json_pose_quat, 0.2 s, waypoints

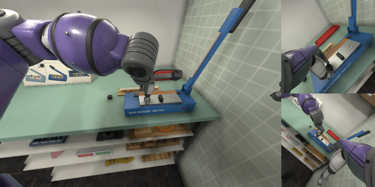R 338 -152 261, 0 0 -100, 80 60 0, 96, tips 15 -12 123, 21 106 124, 4 106 125, -13 107 122. L 505 117 85, -1 0 -100, -97 -23 1, 16, tips 14 -25 124, 15 -68 126, 7 -44 65, -10 -41 57. Base. Head 22 37. Camera 214 32 339, 74 30 -61, 37 -93 0
{"right": {"position": [0.338, -0.152, 0.261], "rotation": [0.001, -0.447, -0.894, 0.002], "gripper": 0.096, "thumb": [0.015, -0.012, 0.123], "index": [0.021, 0.106, 0.124], "middle": [0.004, 0.106, 0.125], "ring": [-0.013, 0.107, 0.122]}, "left": {"position": [0.505, 0.117, 0.085], "rotation": [0.001, 0.783, -0.622, -0.003], "gripper": 0.016, "thumb": [0.014, -0.025, 0.124], "index": [0.015, -0.068, 0.126], "middle": [0.007, -0.044, 0.065], "ring": [-0.010, -0.041, 0.057]}, "base": [0.000, 0.000, 0.000], "head": [0.380, 0.651]}

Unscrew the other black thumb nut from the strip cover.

{"right": {"rotation": [0.000, -0.447, -0.894, 0.003]}, "left": {"position": [0.505, 0.118, 0.085], "rotation": [0.002, 0.606, -0.795, 0.000], "gripper": 0.019, "thumb": [0.015, -0.023, 0.124], "index": [0.015, -0.070, 0.125], "middle": [0.007, -0.044, 0.069], "ring": [-0.010, -0.040, 0.060]}}
